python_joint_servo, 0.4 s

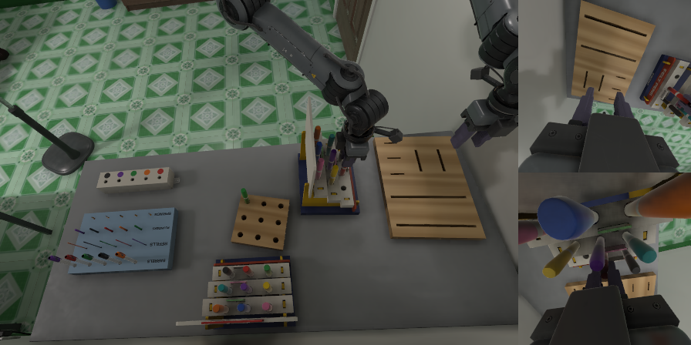R joints -9 6 -49 84 13 -73 130, 233 -13 157, 1 -1 -100, -100 6 -1, 15. L joints -29 0 -1 114 10 -85 -10, 260 250 253, 0 0 -100, 0 -100 0, 39. Torso joints 754. Base. Camera 617 -210 838, -47 -7 -88, 3 99 -10
right.servo_j([-0.164, 0.104, -0.856, 1.468, 0.231, -1.277, 2.267])
right.gripper.move(0.015)
left.servo_j([-0.503, -0.007, -0.024, 1.984, 0.182, -1.482, -0.166])
left.gripper.move(0.039)
torso.move(0.754)
base.move(0.000, 0.000, 0.000)

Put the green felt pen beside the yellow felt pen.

right.gripper.move(0.032)
